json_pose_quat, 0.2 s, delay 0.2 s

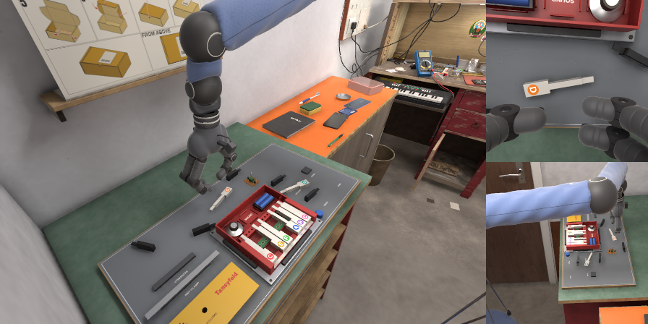R 872 -152 79, 3 7 -100, 44 90 8, 32, tips 0 -32 158, 15 23 160, -15 23 160. Camera 629 293 524, 25 -75 -60, -96 -29 -4
{"arm": {"position": [0.872, -0.152, 0.079], "rotation": [0.007, 0.225, 0.974, 0.037], "gripper": 0.032, "thumb": [0.000, -0.032, 0.158], "index": [0.015, 0.023, 0.160], "middle": [-0.015, 0.023, 0.160]}}

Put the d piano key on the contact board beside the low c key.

{"arm": {"position": [0.863, -0.148, 0.078], "rotation": [-0.009, -0.166, 0.986, 0.022], "gripper": 0.018, "thumb": [0.000, -0.026, 0.158], "index": [0.015, 0.017, 0.160], "middle": [-0.015, 0.017, 0.159]}}
